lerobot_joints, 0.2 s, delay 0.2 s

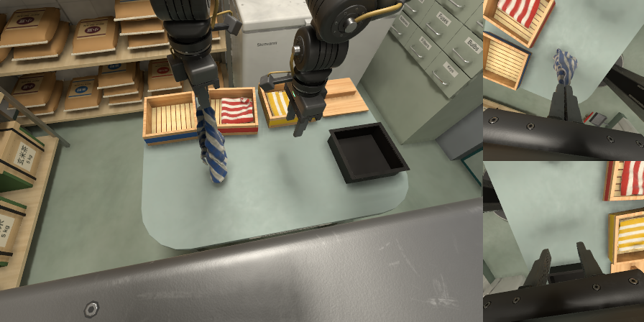R joints 112 30 -116 123 -67 8 87, 446 -211 237, 0 0 -100, 100 5 0, 45. L joints 120 0 -109 98 -67 27 112, 473 4 331, 0 0 -100, -97 -24 0, 2. Torso joints 808. Camera 115 -12 687, 48 -9 -87, -18 -98 0
{"right_j1.pos": 111.6, "right_j2.pos": 30.0, "right_j3.pos": -116.4, "right_j4.pos": 122.6, "right_j5.pos": -67.4, "right_j6.pos": 7.9, "right_j7.pos": 87.2, "right_grip.pos": 41, "left_j1.pos": 119.9, "left_j2.pos": 0.3, "left_j3.pos": -108.5, "left_j4.pos": 98.4, "left_j5.pos": -67.3, "left_j6.pos": 26.9, "left_j7.pos": 112.4, "left_grip.pos": 1, "t1.pos": 808.4}

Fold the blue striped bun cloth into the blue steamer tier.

{"right_j1.pos": 110.4, "right_j2.pos": 32.9, "right_j3.pos": -117.8, "right_j4.pos": 124.1, "right_j5.pos": -67.1, "right_j6.pos": 5.5, "right_j7.pos": 78.8, "right_grip.pos": 41, "left_j1.pos": 120.8, "left_j2.pos": -1.2, "left_j3.pos": -110.1, "left_j4.pos": 97.3, "left_j5.pos": -65.4, "left_j6.pos": 27.8, "left_j7.pos": 95.8, "left_grip.pos": 0, "t1.pos": 808.4}
